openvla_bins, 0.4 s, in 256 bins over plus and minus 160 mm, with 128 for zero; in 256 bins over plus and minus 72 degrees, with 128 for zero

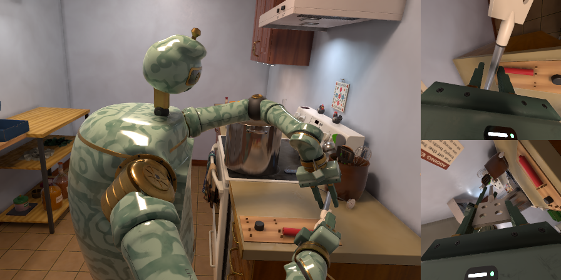R 280 219 711, 47 -23 85, -43 78 45, 63. L 344 185 823, 38 90 21, -83 22 52, 30. Base. Camera 597, 6 -95 -30

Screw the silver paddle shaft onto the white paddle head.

128 128 128 85 150 51 124 128 128 128 128 128 128 69 128 128 128
